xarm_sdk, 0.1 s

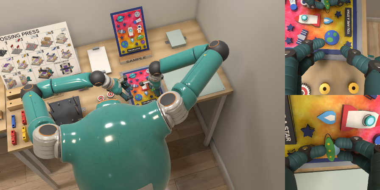R 364 -255 17, 16 2 -99, 98 13 16, 14, tips 0 -18 129, 12 12 131, -12 14 131. L 339 -121 79, 1 -58 -81, -100 0 0, 26, tips 0 22 145, 12 -21 146, -12 -21 147. Base. Camera -483 -23 1381, 52 -10 -85, -26 -96 -4
right.set_servo_cartesian([363.5, -254.7, 16.6, 171.0, 0.0, 97.5])
right.set_gripper_position(94)
right.move_thumb(0.0, -18.0, 129.1)
right.move_index(11.5, 11.6, 130.9)
right.move_middle(-11.5, 14.4, 130.7)
left.set_servo_cartesian([338.7, -120.7, 79.3, -179.8, -35.7, -89.9])
left.set_gripper_position(175)
left.move_thumb(0.0, 22.1, 145.3)
left.move_index(11.5, -20.7, 146.4)
left.move_middle(-11.5, -21.3, 146.7)
base.move(0.0, 0.0, 0.0)

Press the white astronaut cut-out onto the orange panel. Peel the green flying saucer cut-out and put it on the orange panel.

right.set_servo_cartesian([362.9, -254.3, 13.7, 171.0, 0.0, 97.5])
right.set_gripper_position(0)
right.move_thumb(0.0, -14.1, 127.0)
right.move_index(11.5, 9.5, 130.2)
right.move_middle(-11.5, 10.8, 129.2)
left.set_servo_cartesian([338.7, -120.7, 79.1, -179.8, -35.7, -89.9])
left.set_gripper_position(176)
left.move_thumb(0.0, 22.3, 145.1)
left.move_index(11.5, -21.4, 146.3)
left.move_middle(-11.5, -21.0, 146.6)
base.move(0.2, -0.1, 0.0)
